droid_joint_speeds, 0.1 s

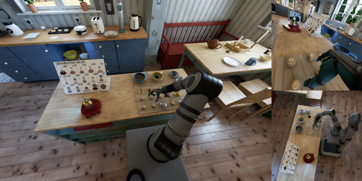R joints 47 36 18 111 45 51 -95, 414 -57 76, -25 35 -90, 79 61 2, 45, tips 13 0 104, 13 78 105, 5 36 62. Torso joints 559. Base. Head -8 52. Camera 14 147 724, 61 -9 -79, -15 -99 0

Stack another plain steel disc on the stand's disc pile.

[0.30, 0.25, -0.25, -0.42, -0.27, 0.43, -0.18, 0.45, 0.000, 0.000, 0.000, 0.000, 0.000, 0.000, 0.000, 0.000, 0.000, 0.000, 0.000, 0.000, 0.00, 0.00, 0.00]
